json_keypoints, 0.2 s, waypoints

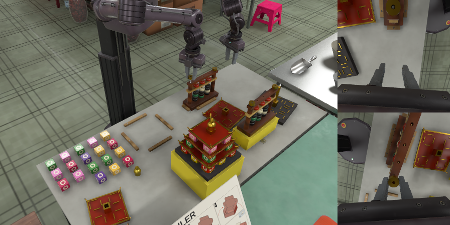R 452 -123 1007, 0 0 -100, 100 2 0, 23. L 551 135 988, 0 0 -100, -90 44 0, 38. Base. Camera 933 -1152 1812, -37 64 -67, 86 50 0
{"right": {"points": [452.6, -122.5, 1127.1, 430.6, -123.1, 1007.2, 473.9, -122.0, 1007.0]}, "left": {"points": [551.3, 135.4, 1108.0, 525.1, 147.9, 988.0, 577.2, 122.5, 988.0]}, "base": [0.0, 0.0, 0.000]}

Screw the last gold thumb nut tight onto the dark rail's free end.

{"right": {"points": [452.7, -122.7, 1122.1, 441.9, -122.9, 1002.1, 463.3, -122.4, 1002.1]}, "left": {"points": [551.2, 135.4, 1108.0, 525.1, 147.9, 988.1, 577.1, 122.5, 988.0]}, "base": [0.1, 0.0, 0.000]}
